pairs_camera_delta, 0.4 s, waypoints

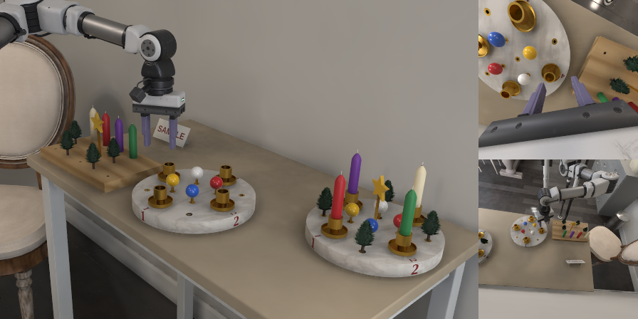R -185 -41 1304, -3 93 37, -98 -10 17, 50. Base. Camera 575, 5 -93 -37

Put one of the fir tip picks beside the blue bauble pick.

position x=-156 y=-37 z=+29 rotation rx=-0.2 ry=-0.1 rz=+0.2 | base forward=+0 left=+0 turn_left=+0.0
